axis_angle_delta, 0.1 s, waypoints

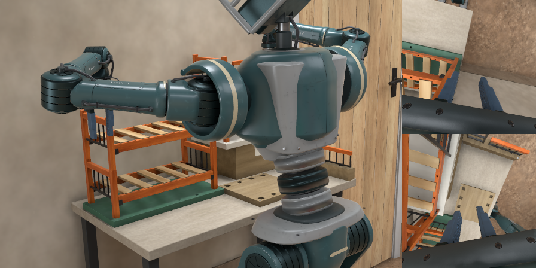R 471 -398 1132, -1 -1 -100, -87 -49 1, 30. L 449 286 1080, 1 1 -100, 0 100 1, 40. Base. Camera -863 927 1406, 78 -58 -23, -61 -79 -4

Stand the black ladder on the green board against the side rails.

right position: -0.5 -9.7 -2.3; rotation: -0.03 -0.05 -1.00 13.3
left position: 0.0 0.0 0.0; rotation: -0.87 0.35 0.34 0.7
base: 0.0 0.0 0.0
